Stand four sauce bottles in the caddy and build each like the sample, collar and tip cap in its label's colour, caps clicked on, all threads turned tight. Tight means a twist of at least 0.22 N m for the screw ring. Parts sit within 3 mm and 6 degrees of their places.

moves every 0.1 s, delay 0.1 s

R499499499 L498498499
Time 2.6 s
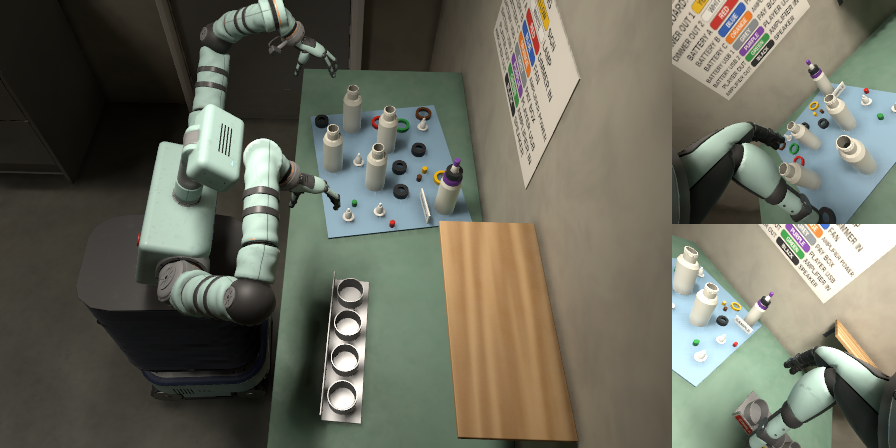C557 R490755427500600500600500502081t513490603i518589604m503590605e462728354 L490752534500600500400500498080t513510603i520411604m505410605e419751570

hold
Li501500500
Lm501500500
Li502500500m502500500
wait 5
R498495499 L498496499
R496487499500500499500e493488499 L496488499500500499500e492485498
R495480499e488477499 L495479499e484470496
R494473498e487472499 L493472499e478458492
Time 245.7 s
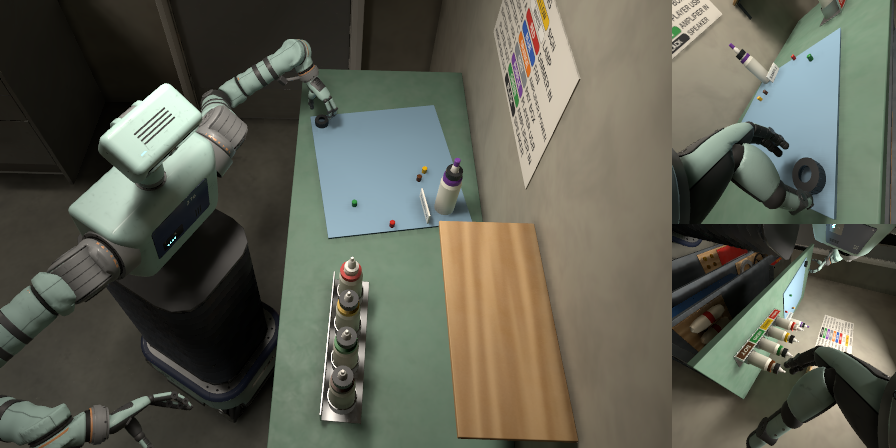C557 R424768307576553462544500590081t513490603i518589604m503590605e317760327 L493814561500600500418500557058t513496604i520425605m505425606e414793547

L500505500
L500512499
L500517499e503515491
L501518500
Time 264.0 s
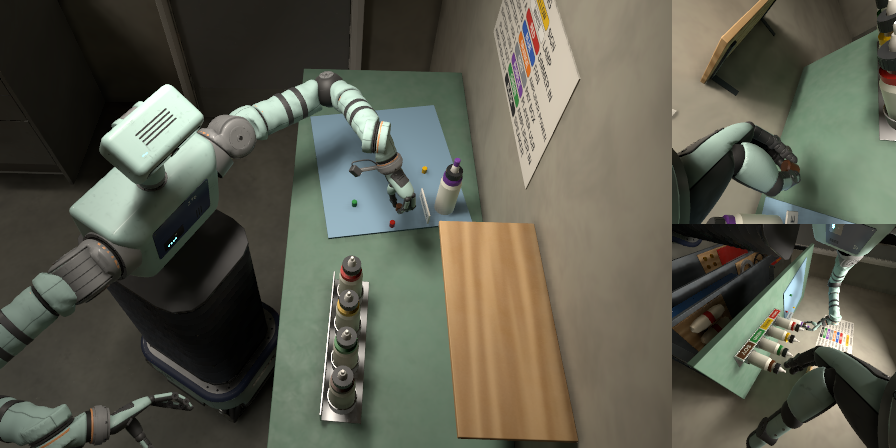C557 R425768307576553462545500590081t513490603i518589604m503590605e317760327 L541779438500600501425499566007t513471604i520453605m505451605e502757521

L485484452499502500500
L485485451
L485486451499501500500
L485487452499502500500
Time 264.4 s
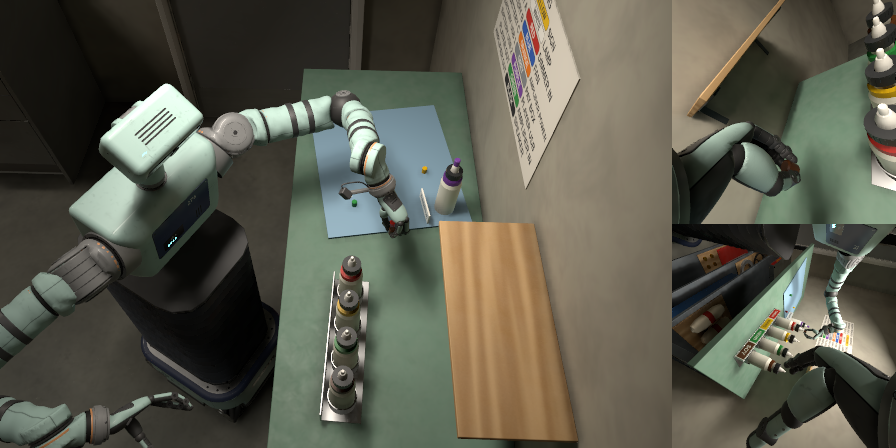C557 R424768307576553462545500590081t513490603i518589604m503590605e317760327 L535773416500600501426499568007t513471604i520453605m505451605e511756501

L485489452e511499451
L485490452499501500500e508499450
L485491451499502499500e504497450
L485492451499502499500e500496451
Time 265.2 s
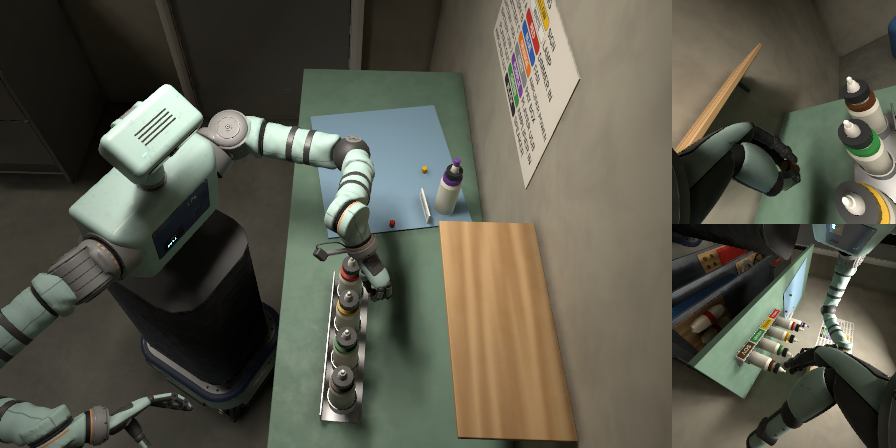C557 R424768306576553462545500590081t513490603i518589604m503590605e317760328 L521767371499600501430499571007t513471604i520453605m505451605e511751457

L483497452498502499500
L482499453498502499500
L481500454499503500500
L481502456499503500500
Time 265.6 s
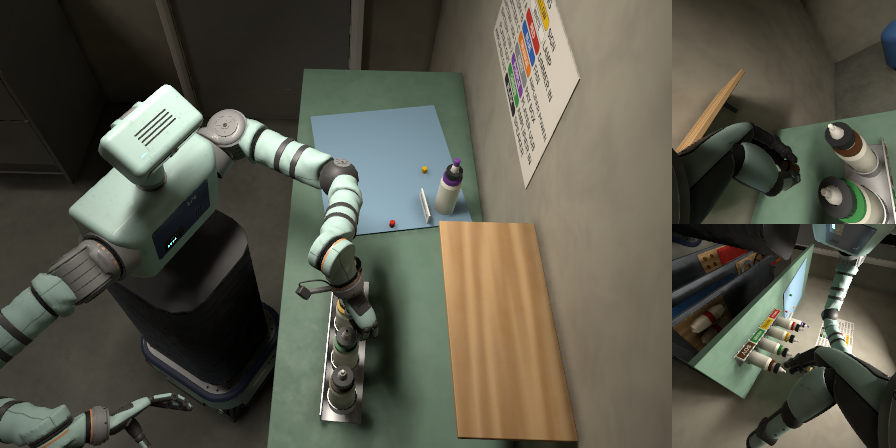C557 R424768306576553462545500590081t513490603i518589604m503590605e317760328 L511766347499600501433499574007t513471604i520453605m505451605e501748437

L483503461
L488506474498502499500
L493508487
L498505496
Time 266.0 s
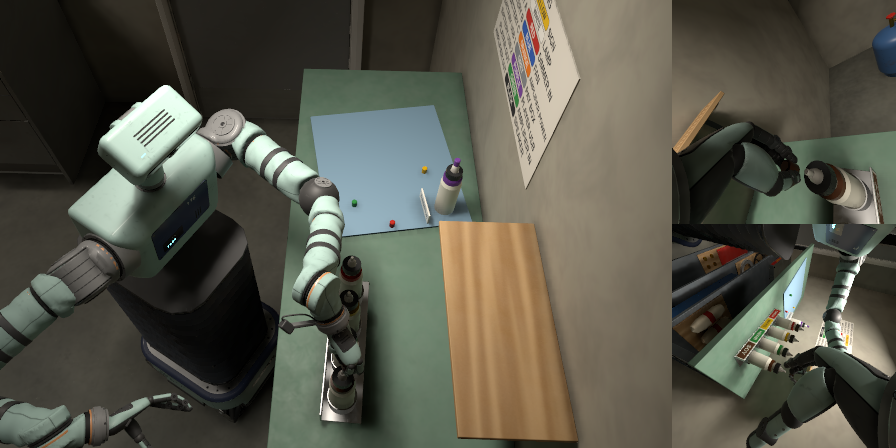C557 R424768306576553462545500590081t513490603i518589604m503590605e317760328 L506769336500600501435500576007t513471604i521453605m505451605e493747426

hold
hold
hold
hold
hold
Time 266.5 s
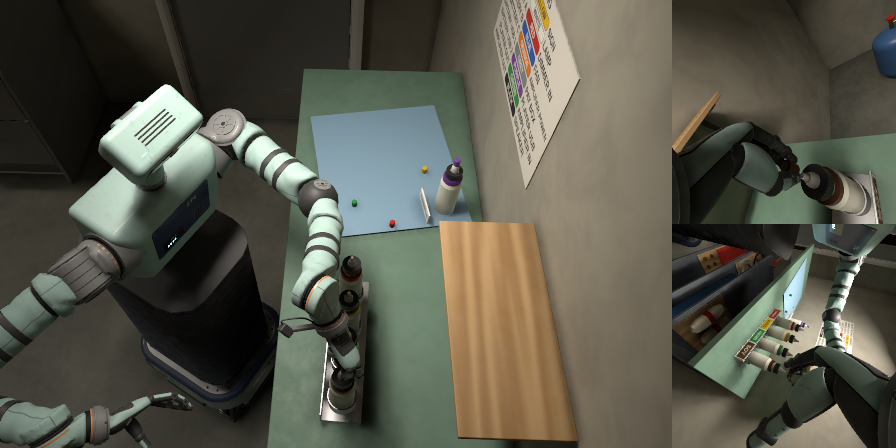C557 R424768306576553462544500590081t513490603i518589604m503590605e317760328 L506770336500600500435500576007t513471604i521453605m505451605e492747426

L500498503t503486496i498509497m500507497
L500498504
hold
hold
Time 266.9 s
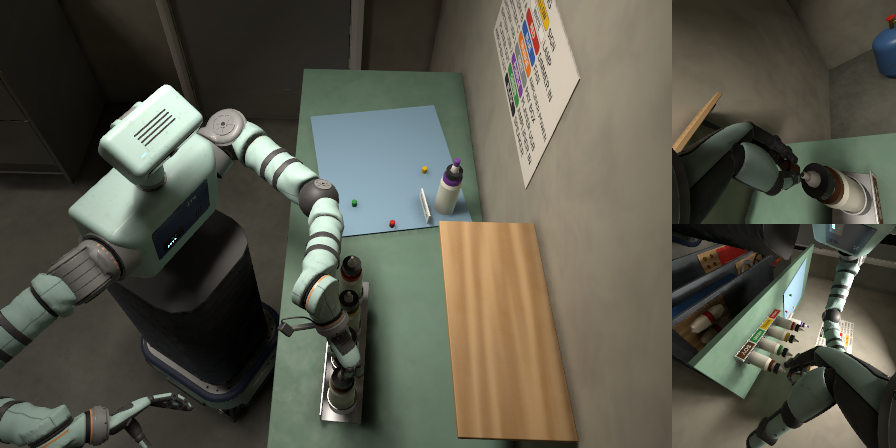C557 R424768306576553462544500590081t513490603i518589604m503590605e317760328 L506770337500600500435500576007t513472604i521453606m505452605e493748426

hold
hold
L497499503
L496500503
L497502502
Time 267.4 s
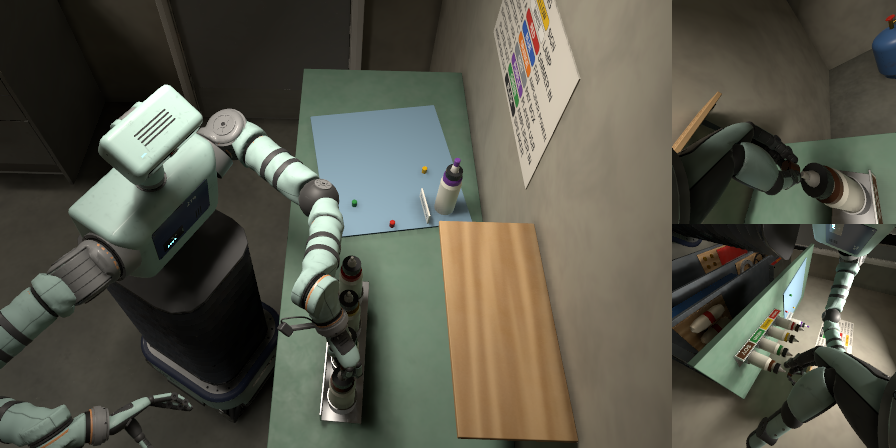C557 R424768306576553462544500590081t513490603i518589604m503590605e317760328 L506770337500600500435500576007t513472605i521453606m505452605e493748427

L499504502
L500504502
L500504502
L499504502
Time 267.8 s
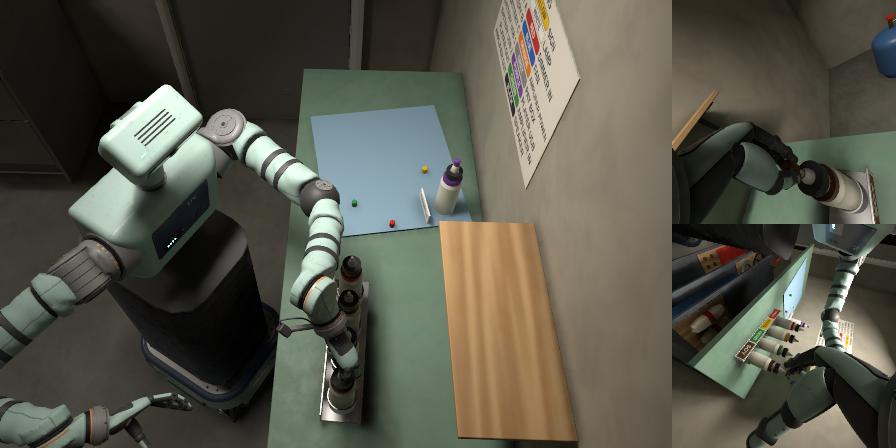C557 R424768306576553462544500590081t513490603i518589604m503590605e317760328 L506773337500600500435500576007t513472605i521453606m505452605e494749427

L499503501
L499503501
L499503502
L499502502
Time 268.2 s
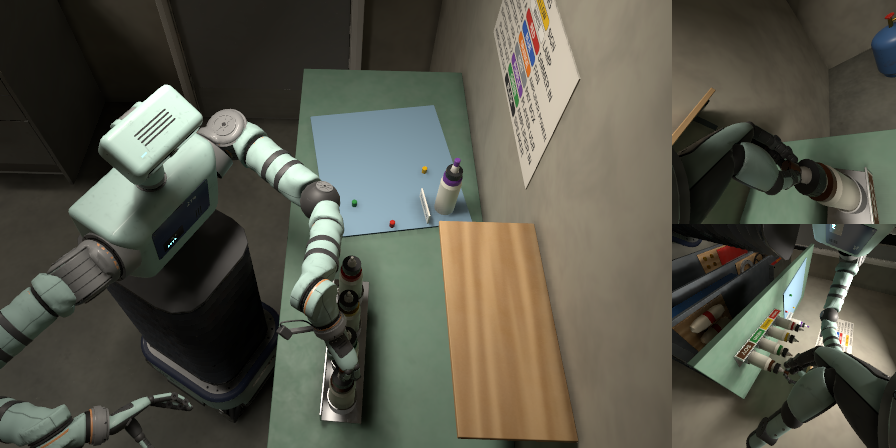C557 R424768306576553462544500590081t513490603i518589604m503590605e317760328 L505774337500600500435500576007t513472605i521453606m505452605e494751427

hold
L500499502
Lt501485495
hold
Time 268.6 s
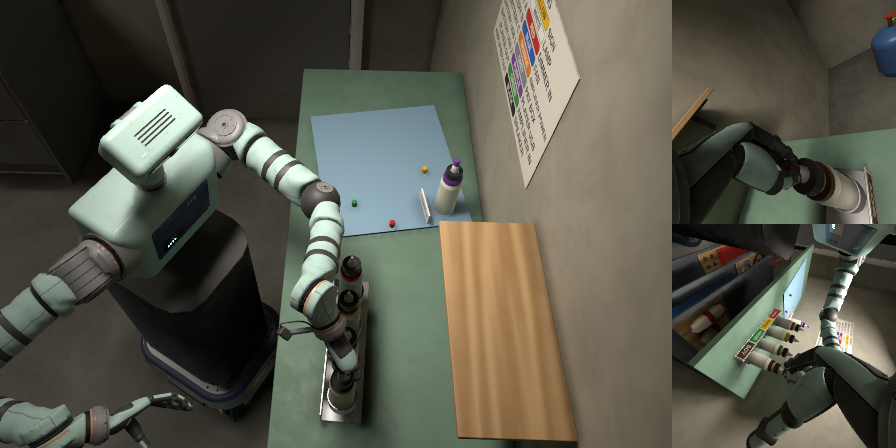C557 R424768306576553462544500590081t513490603i518589604m503590605e317760328 L505775337500600500435500576007t513472605i521453606m505452605e494751427

Lt501487495i497508497m500506497
Lt501494498i499504499m500503499
Lt501500500i501500500m500499500
Lt501501500i501499500
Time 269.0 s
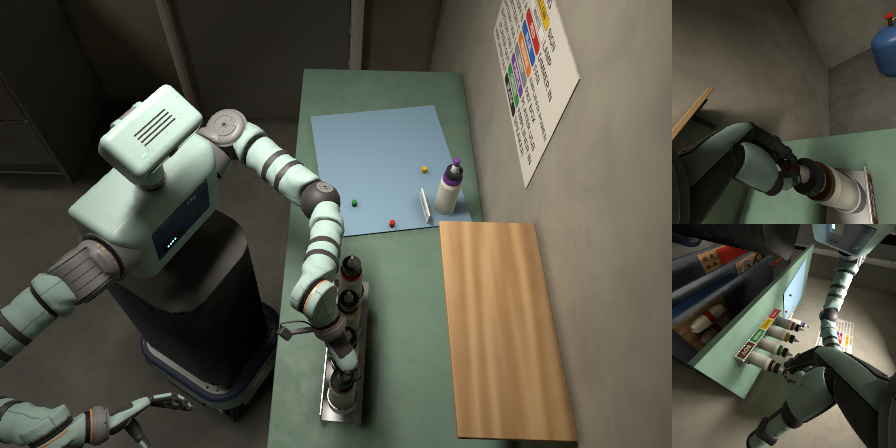C557 R424768306576553462544500590081t513490603i518589604m503590605e317760328 L505775337500600500435500576008t513473604i521453606m506451605e494751427

Lt500501500i500498500m500498500
Lt500502500i500498500m500498500
Lt500504500i500496500m500496500
Lt500506500i499492500m500494500
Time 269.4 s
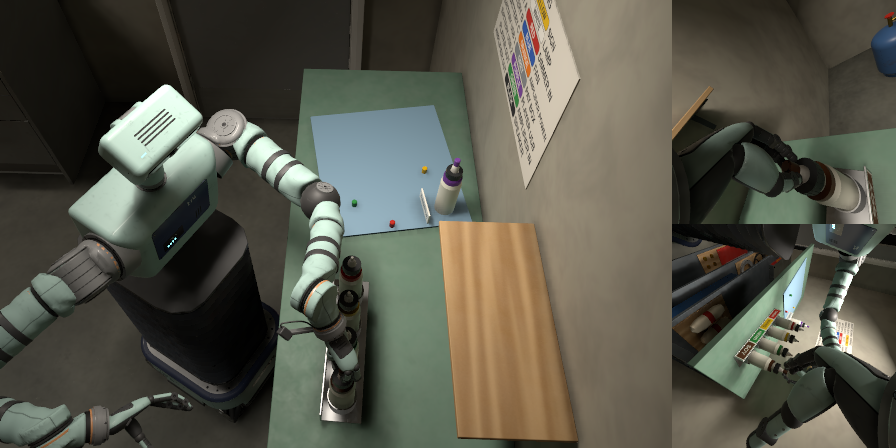C557 R424768306576553462544500590081t513490603i518589604m503590605e317760328 L506775337500600500435500576014t513475605i521450606m505448605e494751427

Lt500503500
hold
hold
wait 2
L499494502
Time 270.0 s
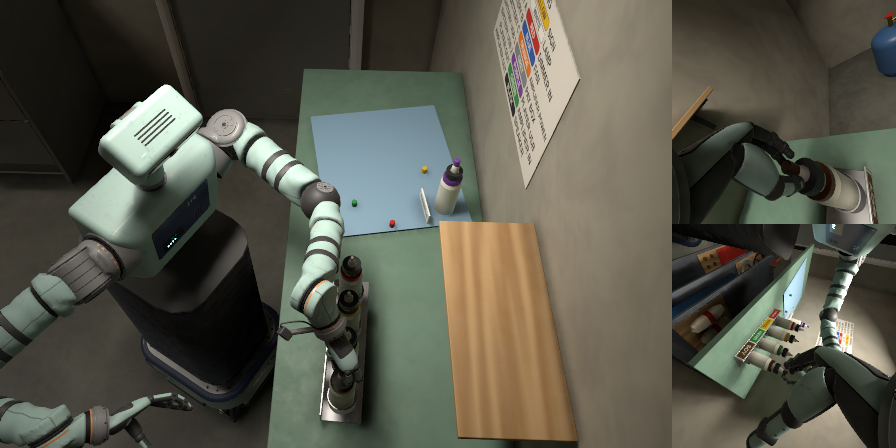C557 R424768306576553462544500590081t513490603i518589604m503590605e317760328 L505775337500600500435500576023t513479605i520443606m505443605e494751427

L499488502
L502486499
L504487496
L506492495
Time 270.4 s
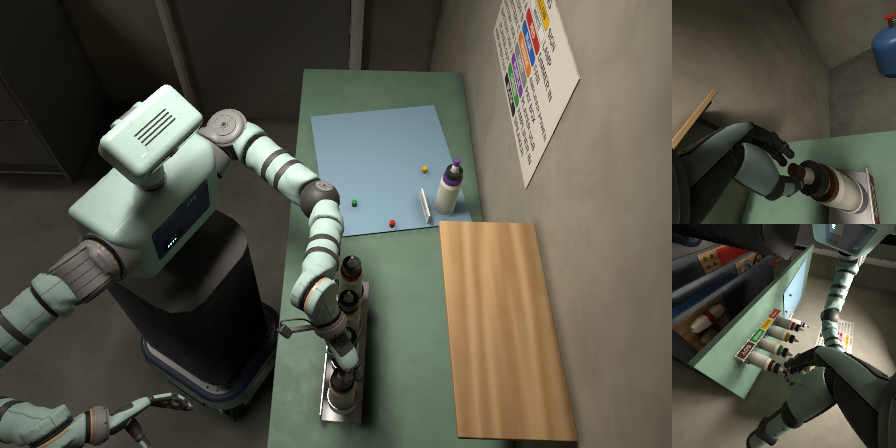C557 R424768306576553462544500590081t513490603i518589604m503590605e317760328 L506770336500600500435500576023t513478605i520443606m505443605e492748425

L507497495500500500500
L505498497
L502498500
hold
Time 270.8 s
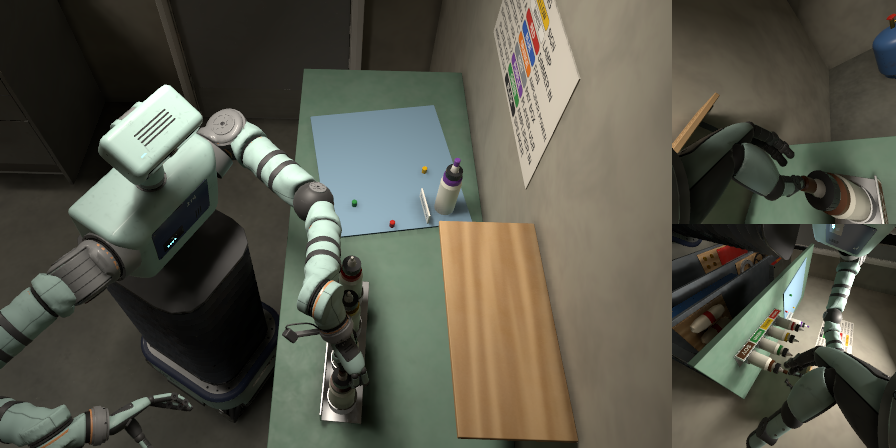C557 R424768306576553462545500590081t513490603i518589604m503590605e317760328 L509770333500600500435500576023t513478605i520443606m505443605e490746423

hold
L499499502
L499501502
L498503502
L499504502
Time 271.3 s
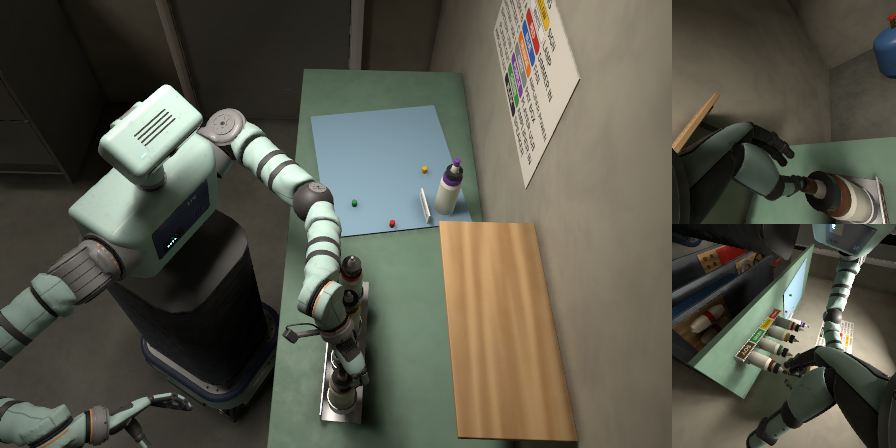C557 R424768306576553462544500590081t513490603i518589604m503590605e317760328 L508770333500600500435500576022t513478605i520443606m505443605e490747423

L500506501t499500500i500501499
L500508501
L501510501
hold
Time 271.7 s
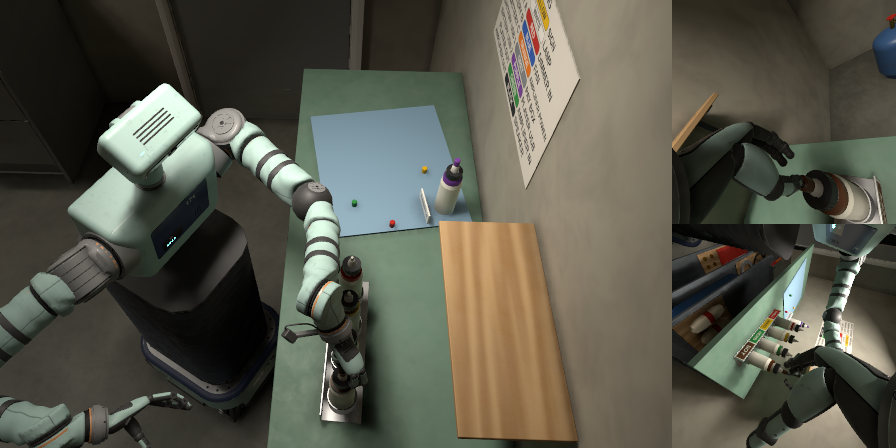C557 R424768307576553462544500590081t513490603i518589604m503590605e317760327 L508771334500600500435500576020t513476604i520444605m505443605e490747423

L502510500
L502510500499500499500t500503501
hold
Lt500504502
